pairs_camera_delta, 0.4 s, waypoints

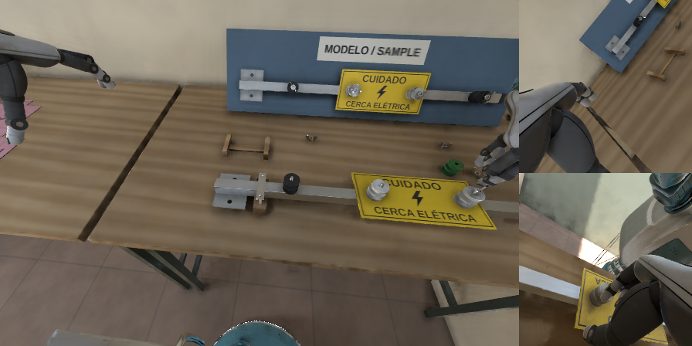R 430 -4 394, 0 62 78, -50 68 -54, 25, tips 15 18 124, 15 73 125, 6 44 74. L -305 -98 335, 0 63 78, -36 72 -59, 96, tips 15 33 110, 21 -126 110, 4 -126 112. Base. Head 6 51. Camera 412, 0 -63 -78

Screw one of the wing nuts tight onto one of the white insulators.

R: position x=-7 y=+0 z=-19 rotation rx=-0.1 ry=-0.7 rz=-0.8 grip=-17 thumb thumb_x=+0 thumb_y=+13 thumb_z=+0 index index_x=+0 index_y=-11 index_z=+0 middle middle_x=+0 middle_y=+0 middle_z=+0 | L: position x=+0 y=+0 z=+0 thumb thumb_x=+0 thumb_y=+0 thumb_z=+0 index index_x=+0 index_y=+0 index_z=+0 middle middle_x=+0 middle_y=+0 middle_z=+0 | base forward=+0 left=+0 turn_left=+0.0 | head pan=+0.1 tilt=+0.0
